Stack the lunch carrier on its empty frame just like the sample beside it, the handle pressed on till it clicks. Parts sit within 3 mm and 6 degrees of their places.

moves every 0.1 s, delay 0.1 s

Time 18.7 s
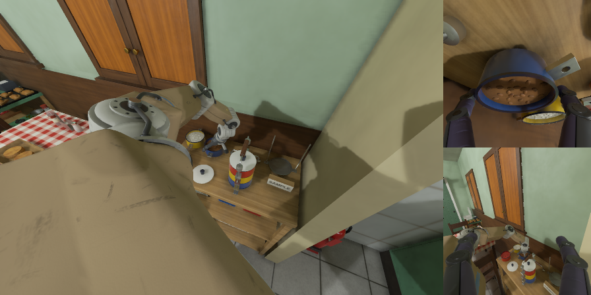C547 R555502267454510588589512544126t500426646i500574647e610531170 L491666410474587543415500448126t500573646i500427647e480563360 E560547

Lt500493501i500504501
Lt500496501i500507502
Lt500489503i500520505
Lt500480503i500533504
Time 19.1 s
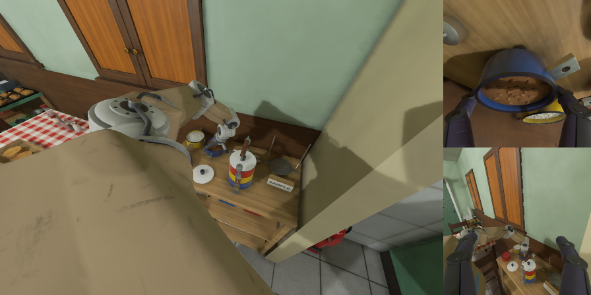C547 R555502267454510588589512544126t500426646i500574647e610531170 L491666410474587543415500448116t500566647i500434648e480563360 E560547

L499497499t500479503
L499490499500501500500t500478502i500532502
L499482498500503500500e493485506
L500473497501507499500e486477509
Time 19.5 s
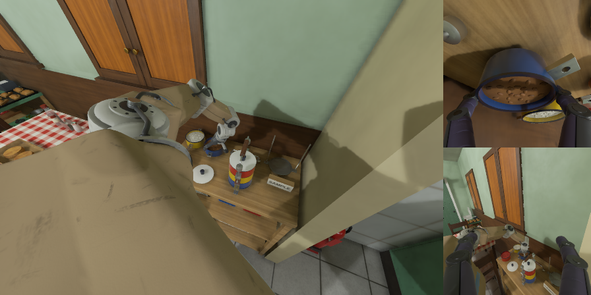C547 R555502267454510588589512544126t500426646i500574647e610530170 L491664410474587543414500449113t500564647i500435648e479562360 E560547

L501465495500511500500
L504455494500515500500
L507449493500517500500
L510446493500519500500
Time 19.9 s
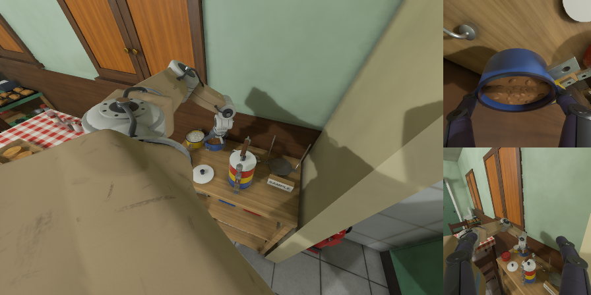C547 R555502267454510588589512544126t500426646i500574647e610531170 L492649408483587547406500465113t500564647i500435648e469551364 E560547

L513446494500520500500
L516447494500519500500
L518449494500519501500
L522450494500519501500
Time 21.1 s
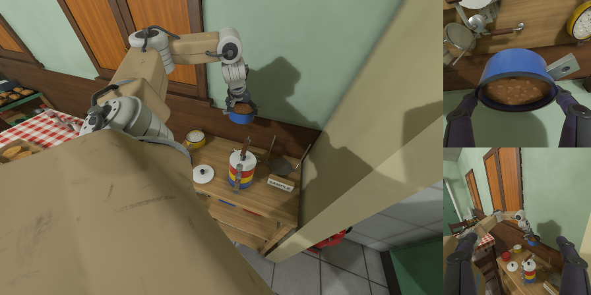C547 R555502267455510588589512544126t500426646i500574647e610531170 L524598401523587544411500546113t500564647i500435648e456532363 E560547

L550486484500519499500e532491501
L551492482501518500500e535492499
L551497481501517500500e537493497
L549502479500515499500
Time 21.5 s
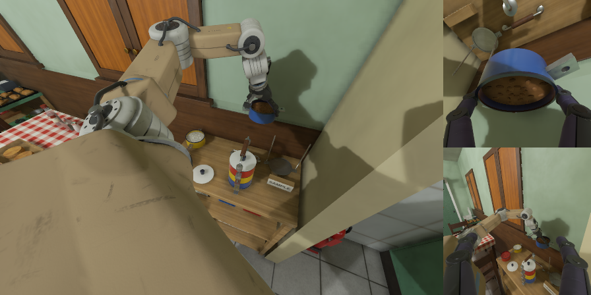C547 R555502267455510588589512544126t500426646i500574647e610530170 L549593394535587536429499571113t500564647i500435648e470528364 E560547

L549506478500515499500
L547512477500514499500
L544516476500513499500
L539520477500511499500
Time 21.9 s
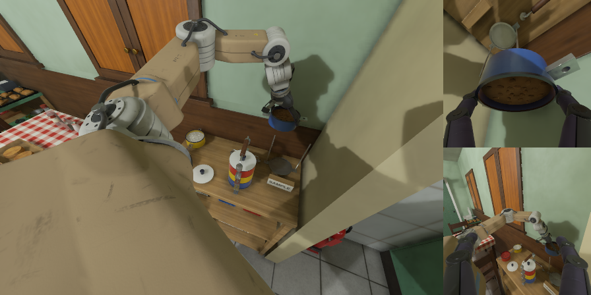C547 R555502267455510588589512544126t500426646i500574647e609530170 L570598385542587526446500584113t500564647i500435648e485528361 E560547

L530521481501508499500
L518519487
L508515493
L501508496
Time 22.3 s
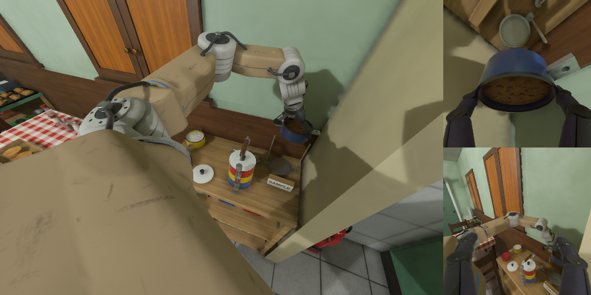C547 R555502267455510588589512544126t500426646i500574647e609530170 L581607379545587523455500589113t500564647i500435648e496533358 E560547

L499501498500500500500
hold
hold
L498507499
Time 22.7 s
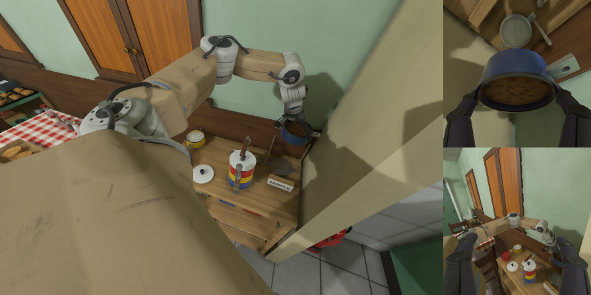C547 R555502267454510588589512544126t500426646i500574647e609530170 L582609378545587523455500589113t500564647i500435648e498534358 E560547

L498517500500499499500
L498522500
L498522499
Re500501500 L498517498e507508497
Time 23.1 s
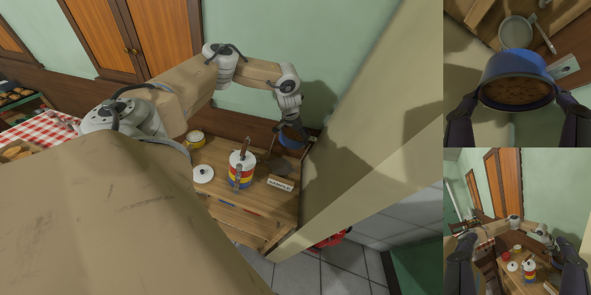C547 R555502267454510588589512544126t500426646i500574647e609530170 L582617379545586523454500589113t500564647i500435648e498538358 E560547

L499510498
L499506498
L499505497
L499502498
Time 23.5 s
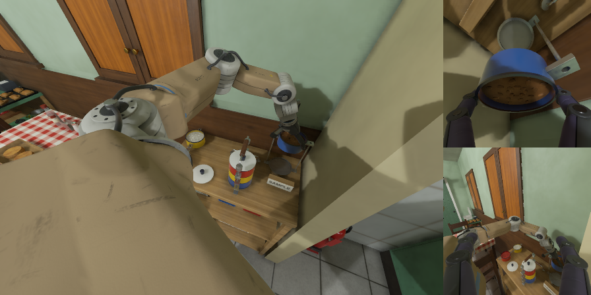C547 R555502267454510588589512544126t500426646i500574647e609530170 L582623379545586523454500589113t500564647i500435648e499541357 E560547

hold
hold
hold
L499507498501500500500
L499519498
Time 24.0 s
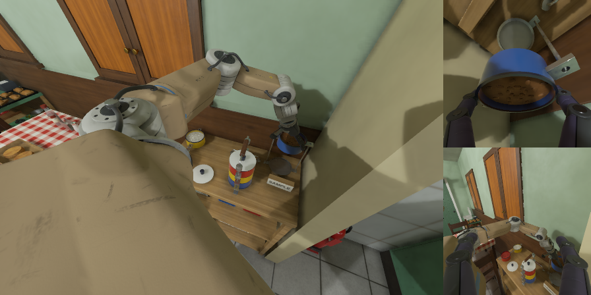C547 R555502267454510588589512544126t500426646i500574647e609530170 L582624379545586523454500589113t500564647i500435648e499542357 E560547

L499532498
L499539498
L498543498500500500500
L498543499
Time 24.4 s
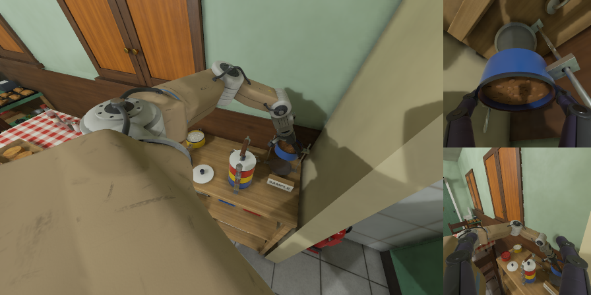C547 R555502267455510588589512544126t500426646i500574647e609530170 L582635378545586523454500589113t500564647i500435648e501550355 E560547

L499542498
L499539498
L499530498
L498522498
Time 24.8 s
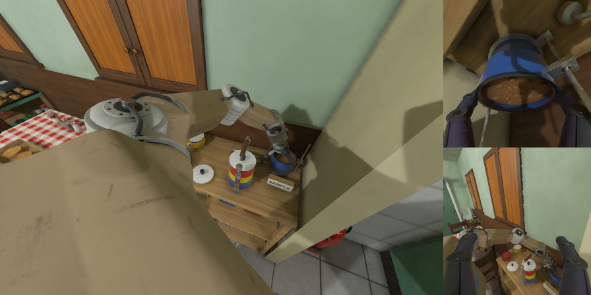C547 R555502267455510588589512544126t500426646i500574647e609530170 L582655378544587523454500589113t500564647i500435648e506563348 E560547

L499513498
L498507498501500500500
L499501498
hold
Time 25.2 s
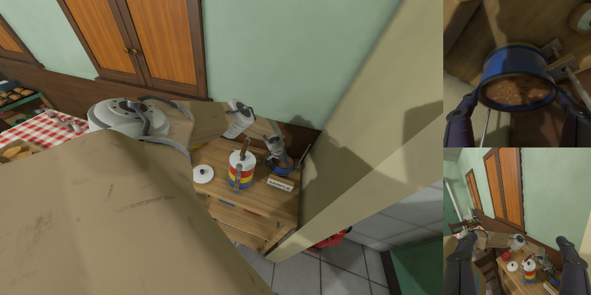C547 R555502267455510588589512544126t500426646i500574647e609530170 L582665378545586523454500589113t500564647i500435648e509570343 E560547

hold
L498499499t500484502i500524503
Lt500495501i500508502
Lt500501500i500499500
Lt500503500i500497500
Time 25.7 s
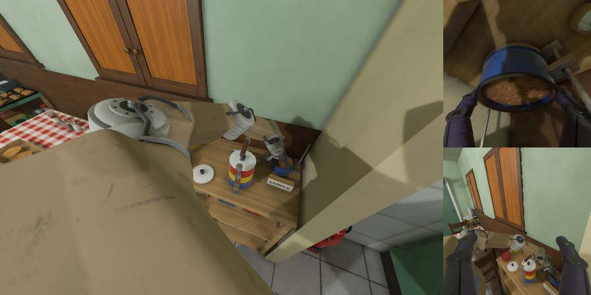C547 R555502267454510588589512544126t500426646i500574647e609530170 L582665379545586523454500589114t500565647i500434648e509570343 E560547

Lt500505500i500497501
Li500498501
Lt500502500
hold
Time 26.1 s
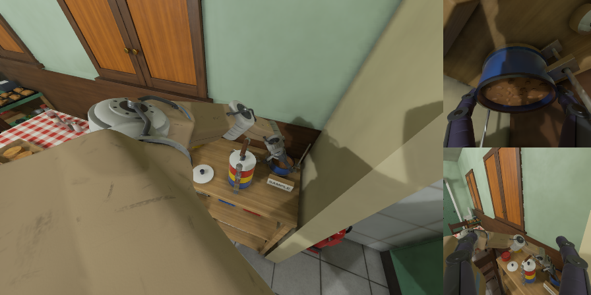C547 R555502267454510588589512544126t500426646i500574647e609530170 L582665379545586523454499589123t500569647i500430648e509570343 E560547

L499496499
L499486499
L498474498
L498461498t500502500i500500499e491470520
L498453499i500499499e492465519
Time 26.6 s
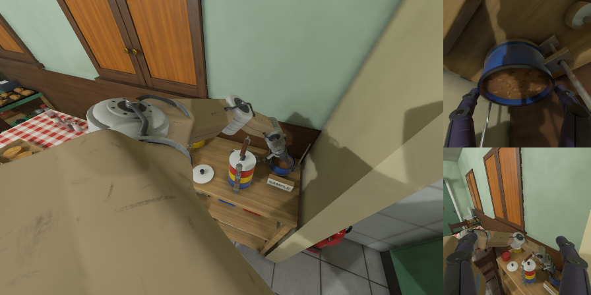C547 R555502267454510588589512544126t500426646i500574647e609530170 L582660379545586524454499589124t500570647i500430648e507566347 E560547

L498447499i500498499
L498446499t500501499i500498499
L499443499
L499446499i500499499
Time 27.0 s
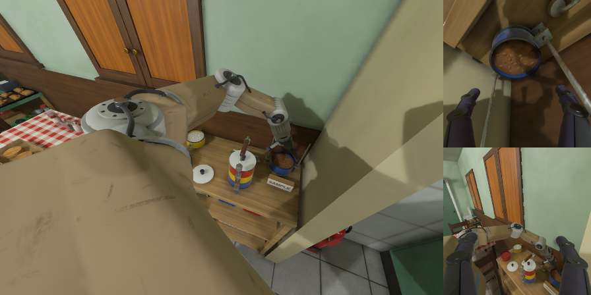C547 R555502267454510588589512544126t500426646i500574647e609530170 L582642379545586524454499589126t500572647i500429647e501551355 E560547

L499453499
L498461499499498501500
L491470501499494501500
L482479505500489500500
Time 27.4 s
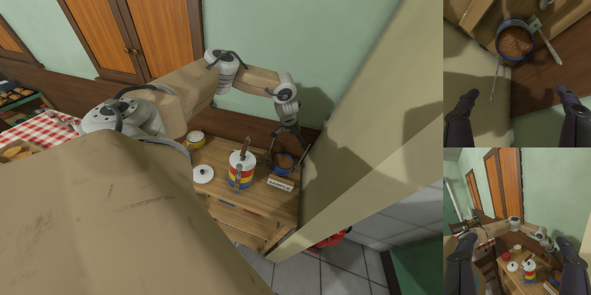C547 R555502267454510588589512544126t500426646i500574647e609530170 L581620379545586524454499589126t500573646i500428647e498540358 E560547

L469485511500487500500e483489507
L459486515500485500500
L452488518500484500500
L450491519500484500500
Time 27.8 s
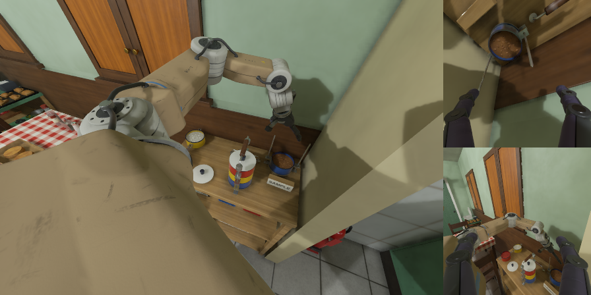C547 R555502267454510588589512544126t500426646i500574647e609530170 L569613383540586532438500579126t500573646i500428646e489535361 E560547

L450495520499484501500
L450498521499483501500
L452501521500482501500
L451504521500481500500
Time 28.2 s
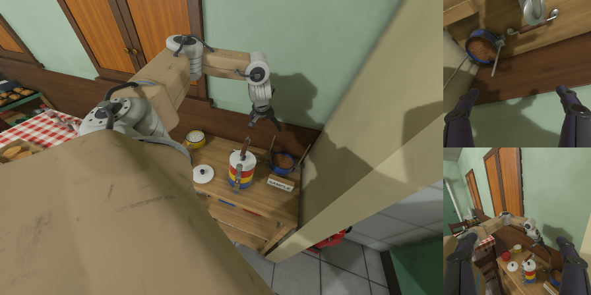C547 R555502267454510588589512544126t500426646i500574647e610530170 L548611393531586540421500561126t500573646i500428646e475535364 E560547

L451508520500480500500
L452511519500480500500
L452515518500479501500
L452517517500478501500e489503499
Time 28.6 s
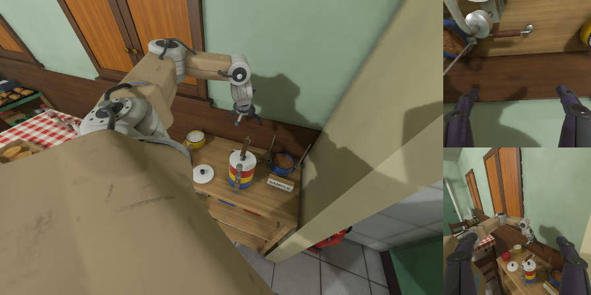C547 R555502267454510588589512544126t500426646i500574647e610530170 L528614402519586547407501536126t500573646i500428646e463538365 E560547

L452519515500477500500
L453519514501478500500
L453521512501479501500
L453522510500479500500
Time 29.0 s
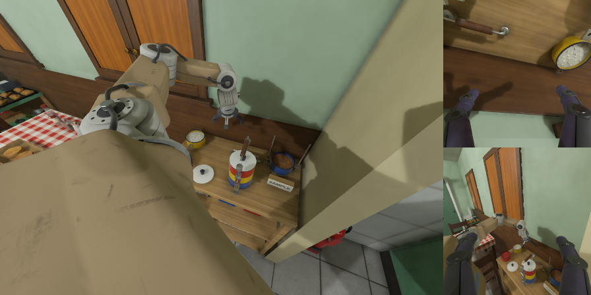C547 R555502267454510588589512544126t500426646i500574647e610530170 L507623410503587550400500505126t500573646i500428646e457540364 E560547

L453521509500480500500
L452522508500481500500
L452522508500481500500
L453522508500481500500
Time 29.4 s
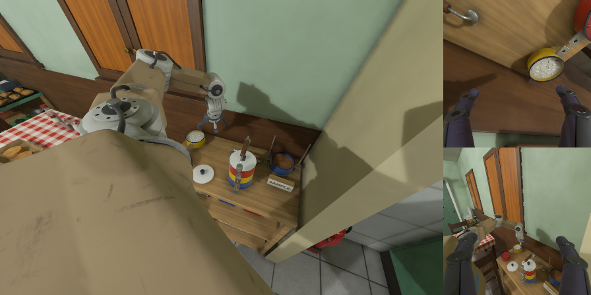C547 R555502267454510588589512544126t500426646i500574647e610530170 L486634414488587548403500475126t500573646i500428646e452543363 E560547

L459521507500483500500
L466520507501485500500
L477518506501489500500
L489514505500494500500
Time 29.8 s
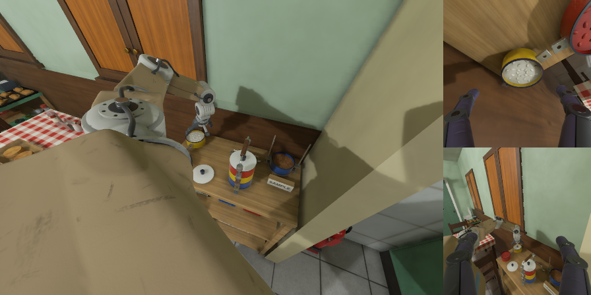C547 R555502267455510588589512544126t500426646i500574647e610531170 L468644418475587543413500451126t500573646i500428646e452547363 E560547

L496507502500497500500
hold
hold
hold
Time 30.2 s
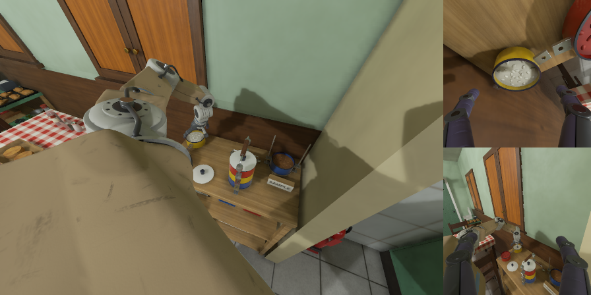C547 R555502267455510588589512544126t500426646i500574647e610531170 L465648420473587542416500445126t500573646i500428646e455550363 E560547

hold
hold
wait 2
L498507502
L496515505
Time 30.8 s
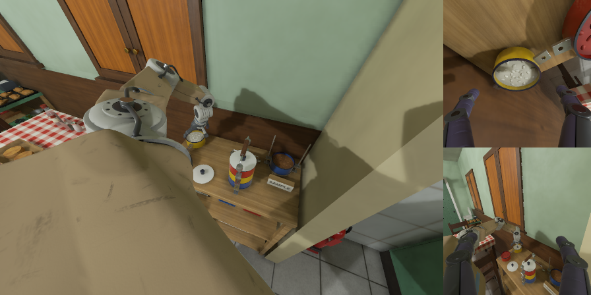C547 R555502267454510588589512544126t500426646i500574647e610531170 L465648420473587542416500445126t500573646i500428646e455550363 E560547

L494522508
L494524509
L493524509
L493520508
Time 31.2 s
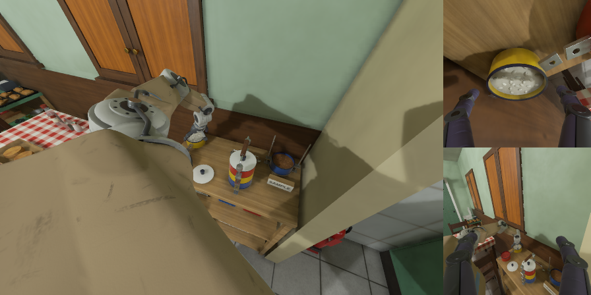C547 R555502267455510588589512544126t500426646i500574647e610530170 L463659424473587542416500445126t500573646i500428646e461556362 E560547

L494516506
L496511504
L498506501
hold
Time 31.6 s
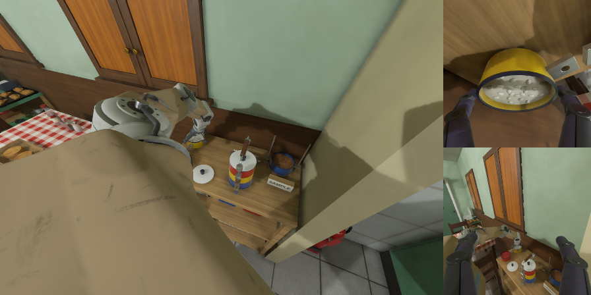C547 R555502267455510588589512544126t500426646i500574647e610530170 L461666427473587542416500445126t500573646i500428646e467565360 E560547

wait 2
Lt500494500i500506500
Lt500492501i500503501
Lt500491502i500513503
Lt500497500i500505500
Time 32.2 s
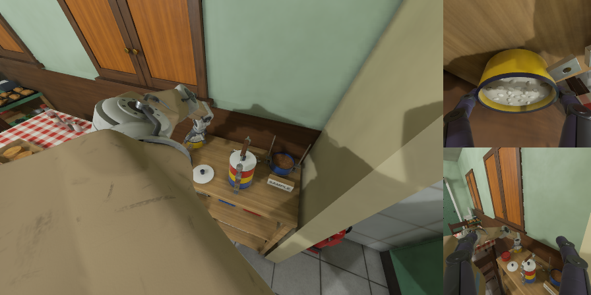C547 R555502267454510588589512544126t500426646i500574647e610531170 L461666427473587542416500445119t500568646i500432647e468566360 E560547

Lt500502500i500499500
Lt500493502i500510502
Lt500484503i500524504
Lt500478503i500533503
L500497499
L500491499500501500500t500478502i500534502
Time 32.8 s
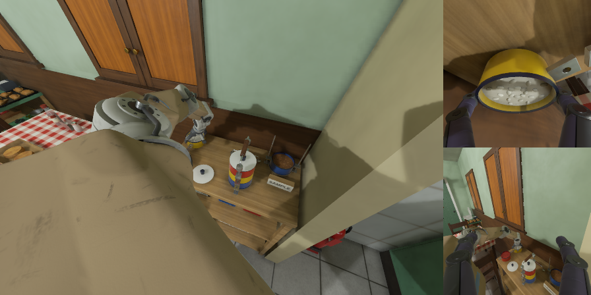C547 R555502267454510588589512544126t500426646i500574647e610531170 L461666427473587542416500445113t500565647i500436648e468566360 E560547

L500484498500503500500
L500477494501506500500e481473509
L504472488500509500500
L510463481500513500500
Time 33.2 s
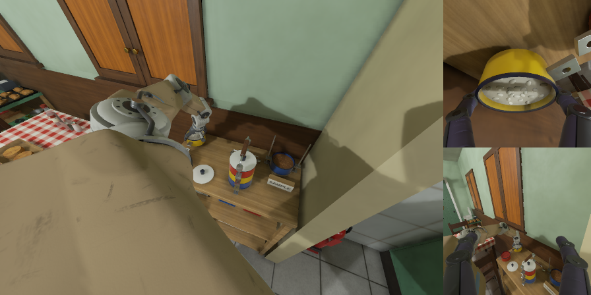C547 R555502267454510588589512544126t500426646i500574647e610530169 L461660426475586544413500451113t500565647i500436648e463560361 E560547

L516456477500515500500
L520453475500515500500
L524453475500515500500
L526455476500515500500
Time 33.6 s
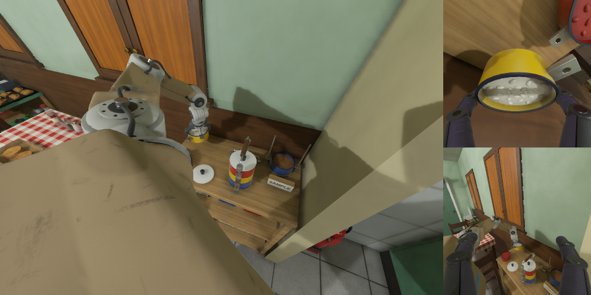C547 R555502267454510588589512544126t500426646i500574647e610531169 L469643417485586548404500470113t500565647i500436648e446546361 E560547

L529455477499515500500
L532456478499514500500
L534456479500514500500
L535458480500514500500
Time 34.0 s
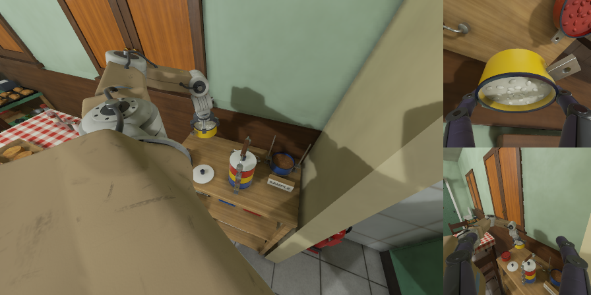C547 R556502267454510588589512544126t500426646i500574647e610531170 L482625408496587550400500492113t500565647i500436648e438542358 E560547

L538459481500514500500
L539462482500514500500
Re500501501 L542462482500515500500e524488509
L544465483500515501500e529480508
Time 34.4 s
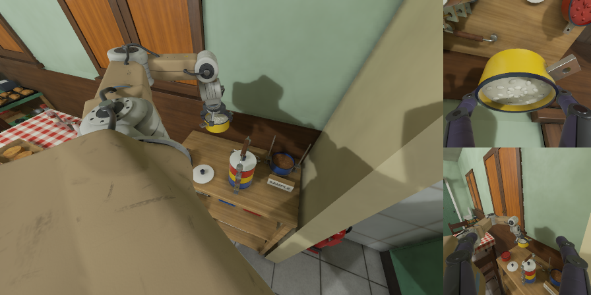C547 R556502267454510588589512544126t500426646i500574647e610531170 L496611401506586550401501510113t500565647i500436648e441540360 E560547

L545466484500515500500e531475507
L547468484500515500500e531473505
L546472486500515500500e531472502
L549474487500516500500e533472500
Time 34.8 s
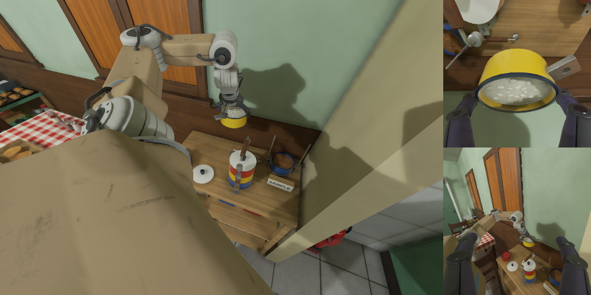C547 R555502267454510588589512544126t500426646i500574647e610530170 L518597394518587547406500535113t500565647i500436648e452530363 E560547

L549477487500516500500e533478499
L551481487500517500500e534484498
L553485487500518499500e535488497
L553490488500518499500
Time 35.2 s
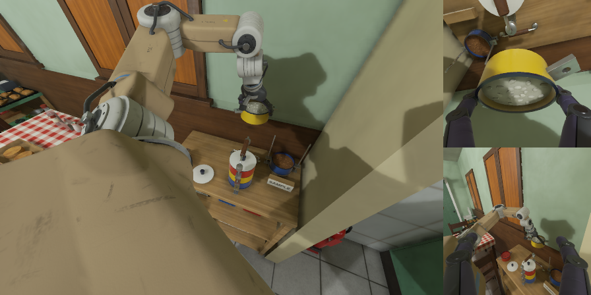C547 R555502267455510588589512544126t500426646i500574647e610530170 L539589389528587541417499557113t500565647i500436648e466520362 E560547

L553495488500518499500
L552502488500518499500
L551508488501519499500
L549517487501519499500
